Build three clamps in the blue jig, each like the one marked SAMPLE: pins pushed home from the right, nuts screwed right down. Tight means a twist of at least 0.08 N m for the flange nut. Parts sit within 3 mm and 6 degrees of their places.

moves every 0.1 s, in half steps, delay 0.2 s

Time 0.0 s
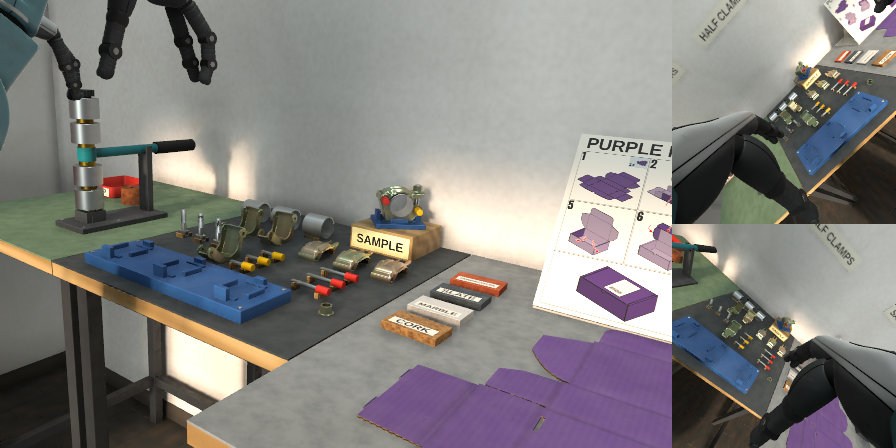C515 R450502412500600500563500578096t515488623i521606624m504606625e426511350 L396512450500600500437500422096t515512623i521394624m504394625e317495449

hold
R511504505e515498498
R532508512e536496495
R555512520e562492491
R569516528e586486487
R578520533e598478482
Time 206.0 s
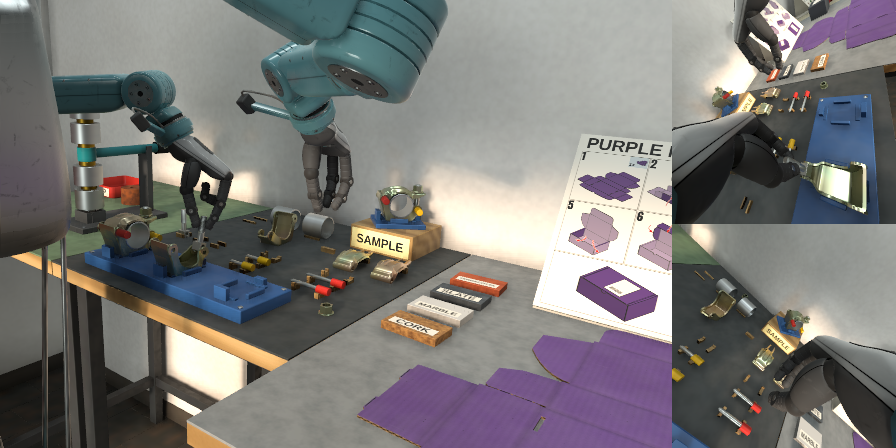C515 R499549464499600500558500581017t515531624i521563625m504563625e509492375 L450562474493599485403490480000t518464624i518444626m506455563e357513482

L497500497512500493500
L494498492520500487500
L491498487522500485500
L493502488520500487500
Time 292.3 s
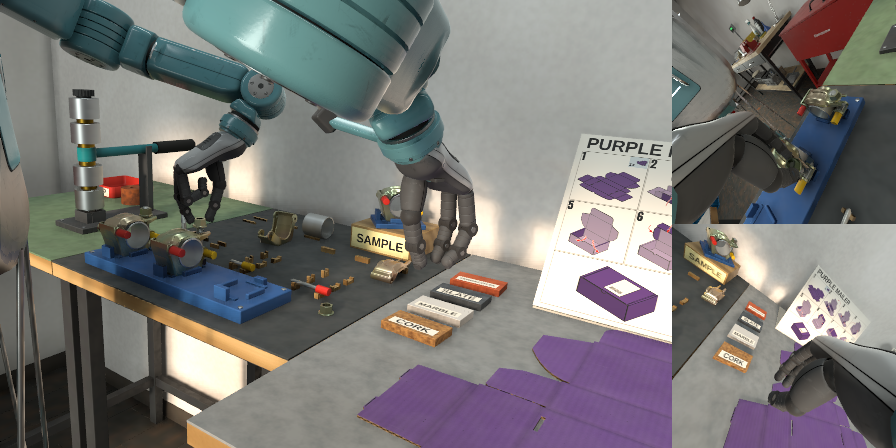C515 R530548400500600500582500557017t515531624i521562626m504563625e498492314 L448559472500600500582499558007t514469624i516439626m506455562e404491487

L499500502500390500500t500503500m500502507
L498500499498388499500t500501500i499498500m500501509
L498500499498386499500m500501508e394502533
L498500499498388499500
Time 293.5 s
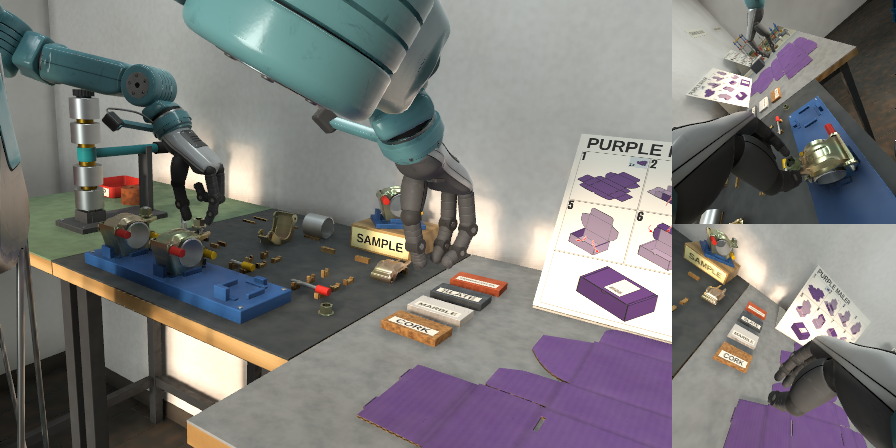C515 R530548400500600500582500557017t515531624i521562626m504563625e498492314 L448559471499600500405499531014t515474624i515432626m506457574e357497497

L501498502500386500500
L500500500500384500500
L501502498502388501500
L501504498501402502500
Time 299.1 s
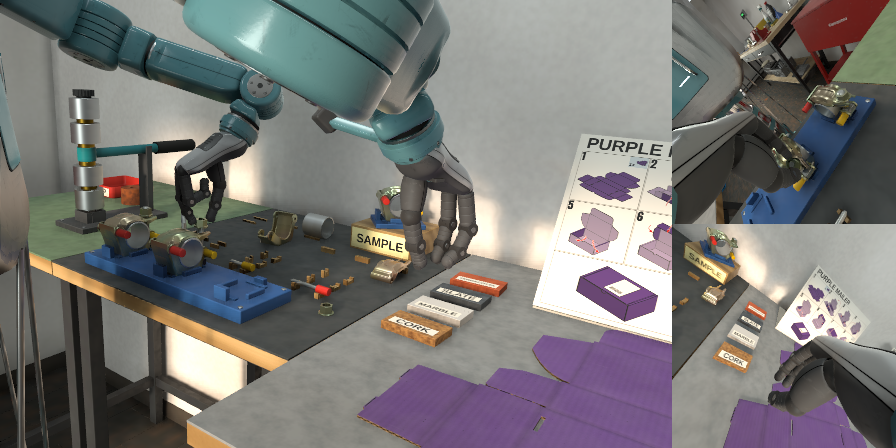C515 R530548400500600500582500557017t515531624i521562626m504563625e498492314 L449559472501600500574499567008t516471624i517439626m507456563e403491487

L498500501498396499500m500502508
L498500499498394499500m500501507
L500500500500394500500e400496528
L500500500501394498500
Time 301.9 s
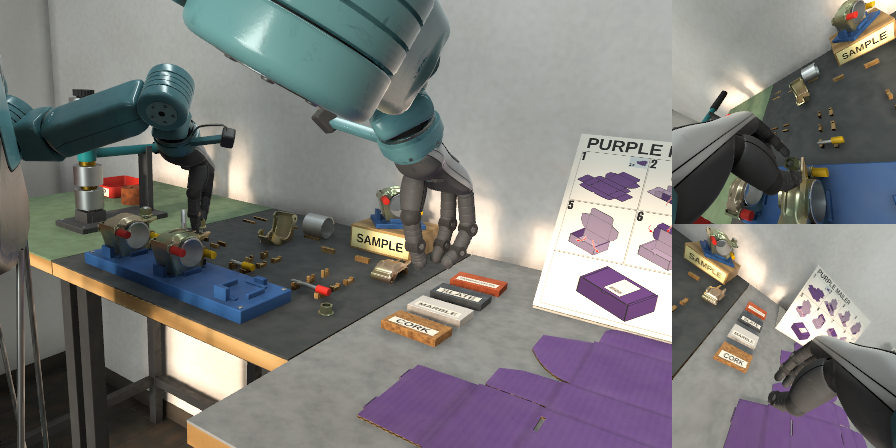C515 R530548400500600500582500557017t515531624i521562626m504563625e498492314 L448560472500600500498500400015t515474624i515432626m506456574e378529460

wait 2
Lt500495500i500507500
hold
Lt500495500i500507499
Lt500496500i501508499
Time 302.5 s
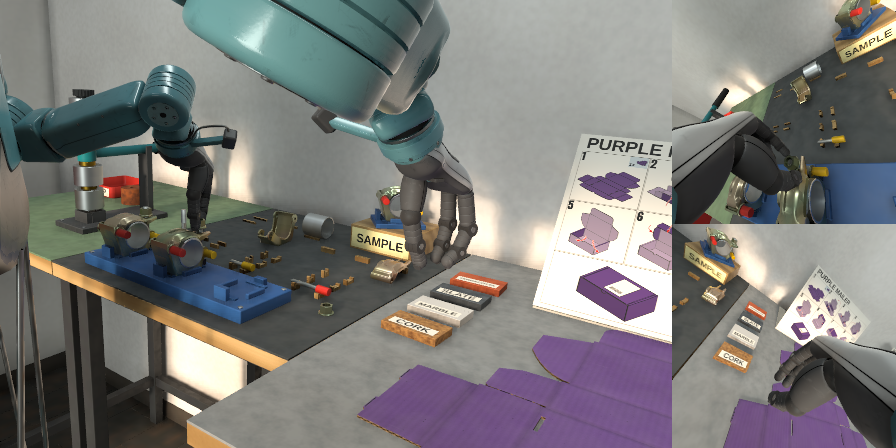C515 R530548400500600500582500557017t515531624i521562626m504563625e498492314 L448560471500600500500500400013t515473624i516433626m506456574e378529459

Lt500496500i500502500
Lt500497499i500503499
Lt501491497i501509497m500500498
Lt501487495i502515494m501500497
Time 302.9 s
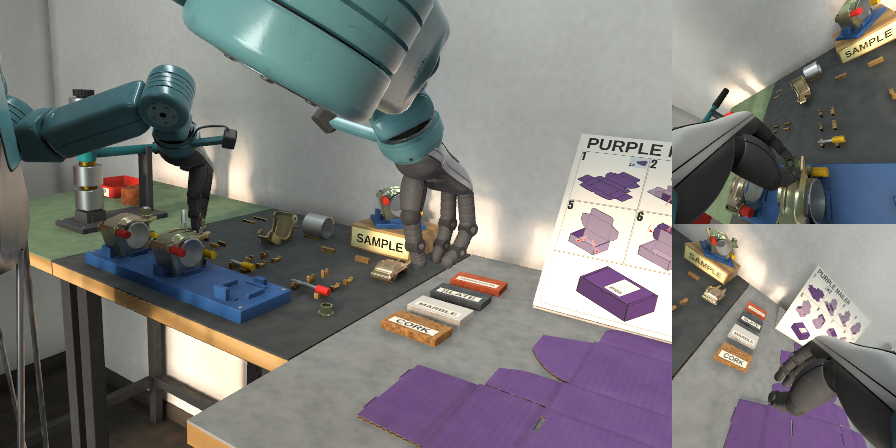C515 R530548400500600500582500557017t515531624i521562626m504563625e498492314 L448560471500600500500500400006t515469625i516440626m506456574e378529459

L500500500500508500500t502485495i503516494
L500500500500522500500t501485495m500500497
L500500500500540500500m500500497
L500500500498558501500m500500497
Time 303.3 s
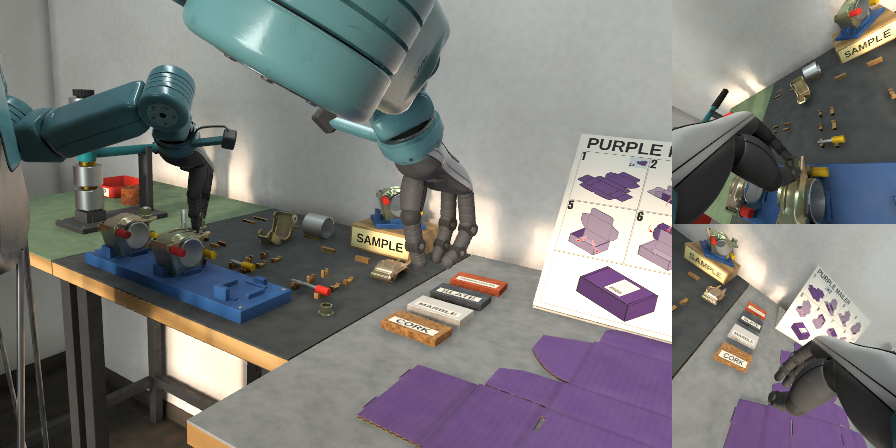C515 R530548400500600500582500557017t515531624i521562626m504563625e498492314 L448560472500600500498500400004t515468624i516441625m507456572e378529460

L500498500498576501500m500500497e441474561
L500500500500594500500
L499500502501604498500m500500497
L498500499498608499500
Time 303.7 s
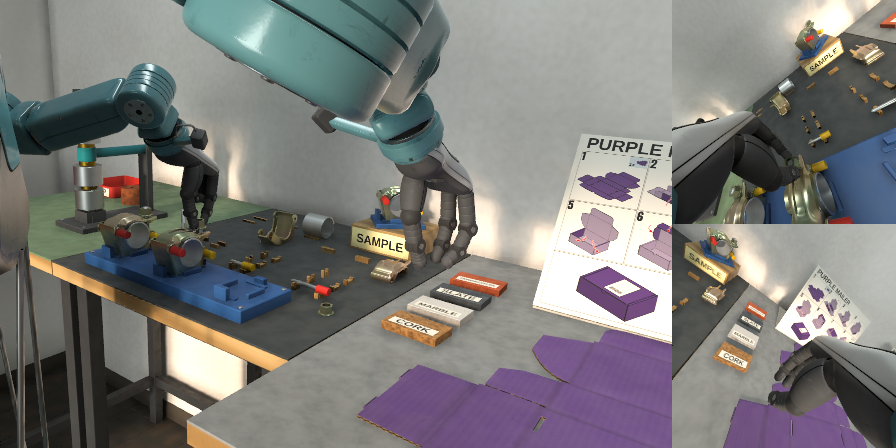C515 R530548400500600500582500557017t515531624i521562626m504563625e498492314 L448560472499600500459500409004t516468624i516441625m507456568e369526468

L500498500498610499500m500500497e454422583
L500498500498610499500
L499500502498606501500
L500500500498600499500m500499498e518422558
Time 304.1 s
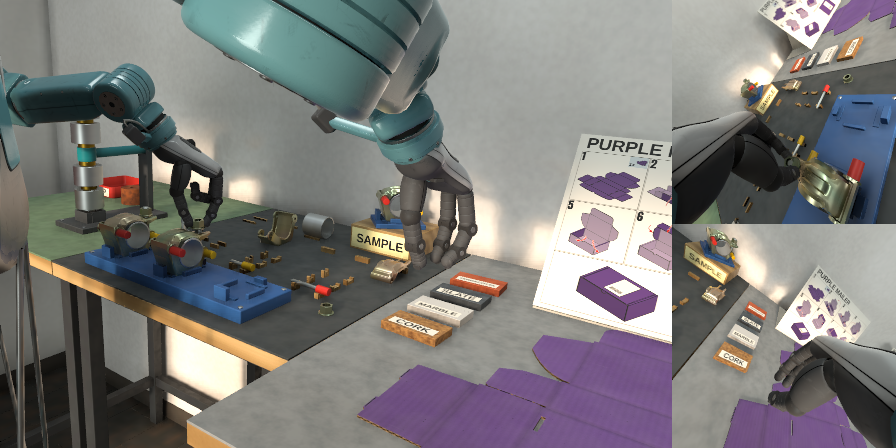C515 R530548400500600500582500557017t515531624i521562626m504563625e498492314 L448560471499600501407500464004t516468624i516441625m507456565e356513485

L499498502498594499500e538418553
L500498506498588499500e550432540
L500500506498586499500
L501498502500594500500
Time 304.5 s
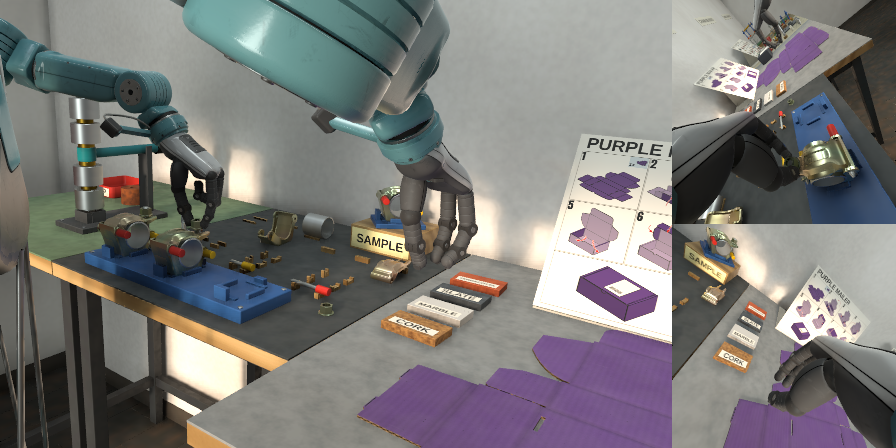C515 R530548400500600500582500557017t515531624i521562626m504563625e498492314 L448560471500600501404499529004t515467624i516441625m507455563e358497497

L501498498500604500500
L502498499500608500500
L502498499500610500500
L502500499500610500500
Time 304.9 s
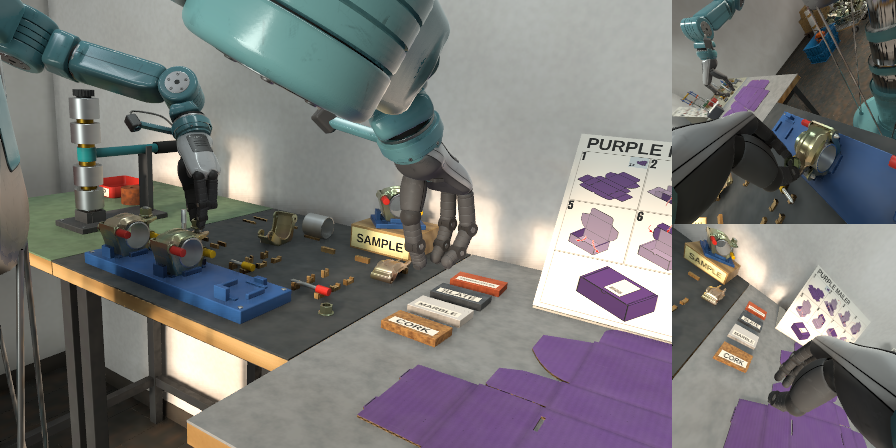C515 R530548400500600500582500557017t515531624i521562626m504563625e498492314 L448560472500600500451500587004t515467624i516441625m507455563e371493499

L501500498499610502500e602488466
L500500500502608501500
L500498500502608501500
L500498500502600501500
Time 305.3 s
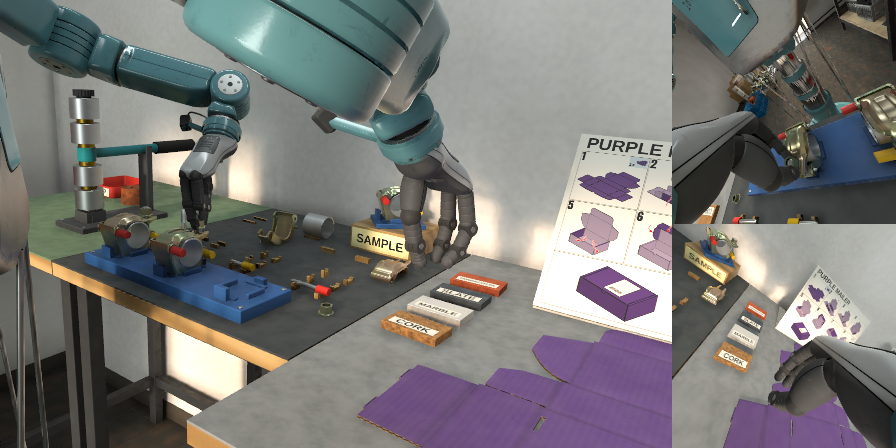C515 R530548400500600500582500557017t515531624i521562626m504563625e498492314 L448561472500600499528501596004t515467624i516441625m507455563e392494493

L502498501502586501500
L500500500502566501500
L500500500502548501500e519488489
L500500500501528498500
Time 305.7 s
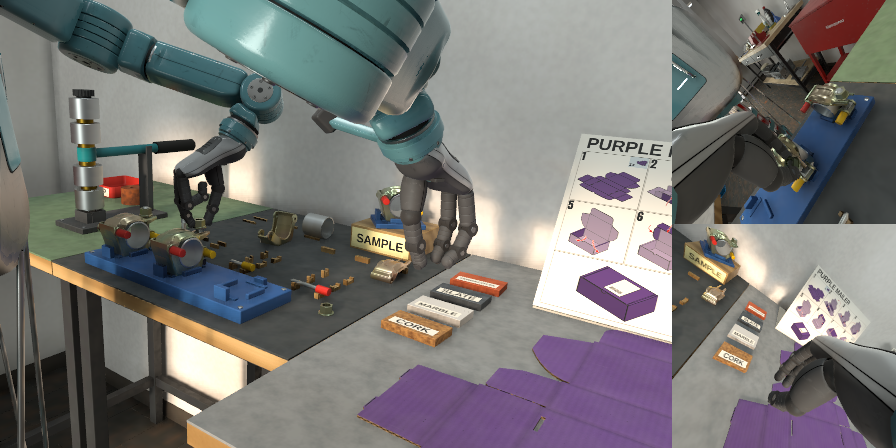C515 R530548400500600500582500557017t515531624i521562626m504563625e498492314 L448560472500600499580501560004t515467624i516441625m507455563e406491486

hold
hold
L502498501500494500500t502486496i502514495
L502496501500486500500t501494498i501506498
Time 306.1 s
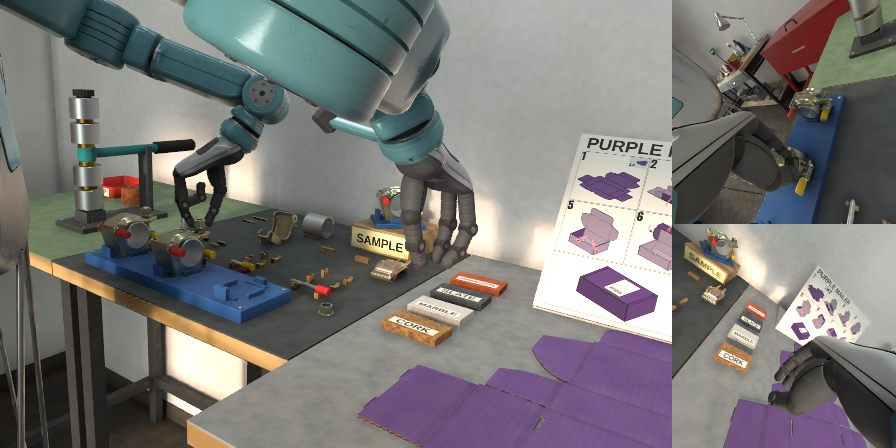C515 R530548400500600500582500557017t515531624i521562626m504563625e498492314 L448561472500600500594500533004t515467624i516441625m507455563e408490484

L502494501500476500500t500501500i500499500
L499494502500466500500
L500496500500448500500t500501500i500499500
L500498500500430500500t500502500i500498500
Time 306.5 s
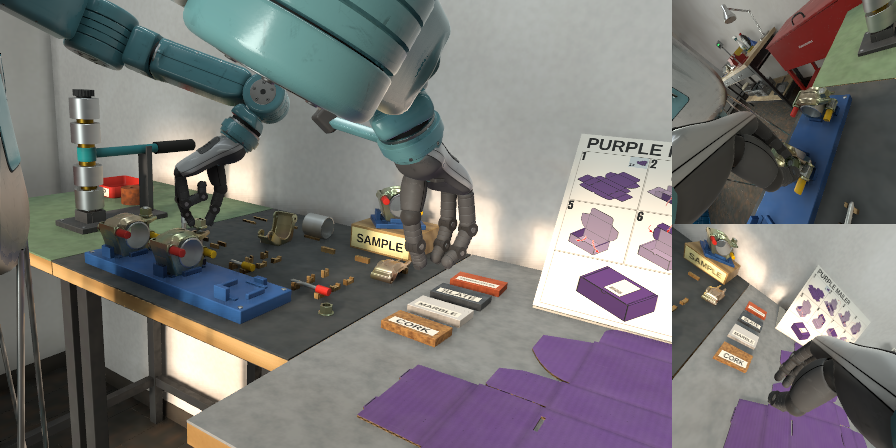C515 R530548400500600500582500557017t515531624i521562626m504563625e498492314 L449560472500600500591500542006t515468624i516440625m507455563e407490485

L500500500500410500500t500504500i500496500e446508532
L500500500500396500500t500505500i499494500m500501505
L498500499500390500500m500501506
L498500501500388500500t500501500m500500506
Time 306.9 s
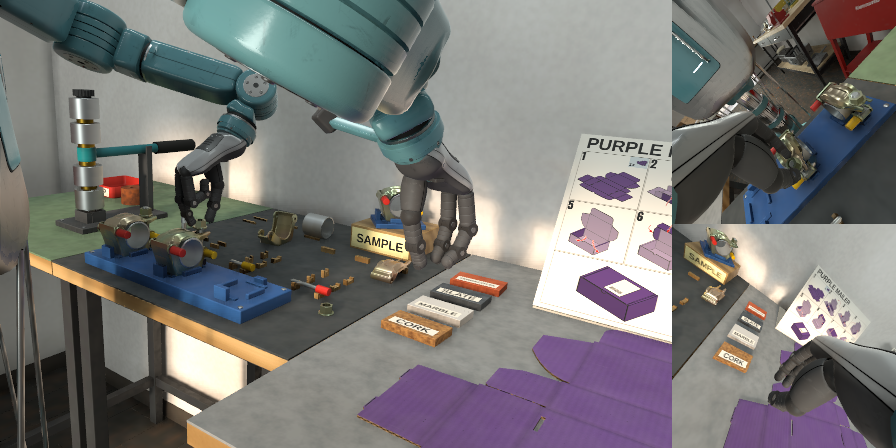C515 R530548400500600500582500557017t515531624i521562626m504563625e498492314 L449559472500600500567500574009t515471624i516438626m507455563e400492489

L498500501498388499500m500500502e396502533
L500500500499388498500m500500502
L499500498501394498500i500501500m500500502
L498502499500398500500
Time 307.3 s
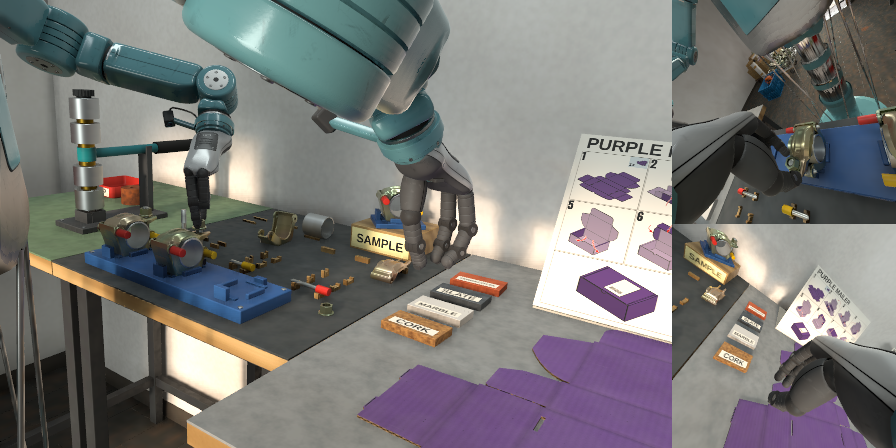C515 R530548400500600500582500557017t515531624i521562626m504563625e498492314 L449559472499600501483499598015t515474624i515432626m507456569e380494497

L499502498498404499500m500500502
L499500496499408498500m500500502e442520491
L500500494499410498500m500500502e446556469
L501500498500402500500m500500502e456582447
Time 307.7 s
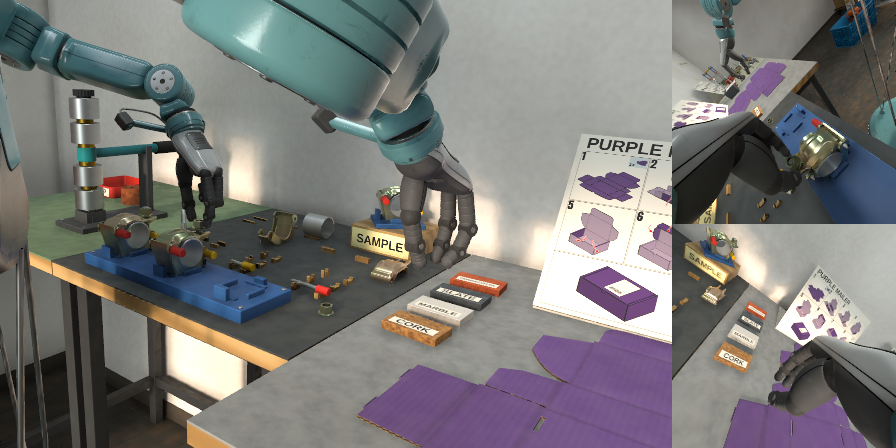C515 R530548400500600500582500557017t515531624i521562626m504563625e498492314 L448560472499600501420499560014t515474624i515433626m507456571e363492500

L501500502500394500500
L501500504501388498500m500500502
L501500502502386499500
L500500500502384501500
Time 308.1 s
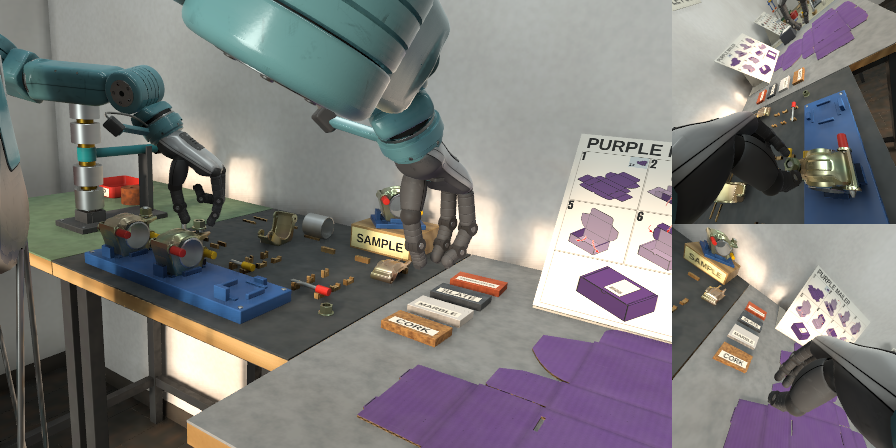C515 R530548400500600500582500557017t515531624i521562626m504563625e498492314 L448559471499600499400499495014t515474624i516433626m507456573e355506491

L501500498502388501500
L501504498501402502500
L499506498501420502500
L499506498501440502500
